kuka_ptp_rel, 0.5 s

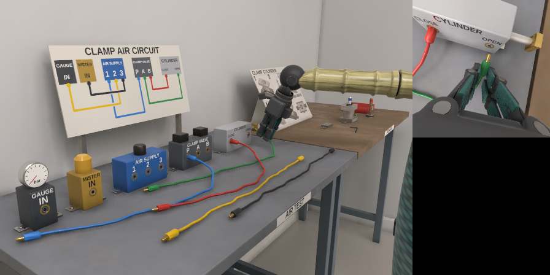R joints 100 70 83 98 84 70 24, 812 -500 57, 41 4 -91, 10 -100 0, 14. Torso joints 517. Camera 52 607 377, 67 -70 -25, -72 -69 0

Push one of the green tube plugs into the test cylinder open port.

PTP_REL {A1 -0.17, A2 -0.30, A3 -0.29, A4 -0.39, A5 0.05, A6 0.03, A7 -0.59}
GRIP(0.0)
